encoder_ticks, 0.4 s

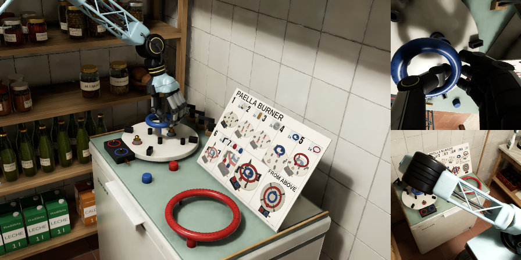R joints -50 61 -43 88 27 41 66, 791 219 979, 16 -28 -95, 46 -83 32, 15, tips 0 -19 175, 30 12 177, 0 19 178, -30 12 177. Torso joints 651. Base. Camera 119 -906 1623, 51 73 -46, 83 -55 5
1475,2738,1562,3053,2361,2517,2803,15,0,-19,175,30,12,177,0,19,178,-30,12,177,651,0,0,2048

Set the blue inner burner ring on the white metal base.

1502,2734,1587,3043,2370,2527,2778,0,0,12,159,30,-1,171,0,-3,169,-30,-1,171,651,0,0,2048
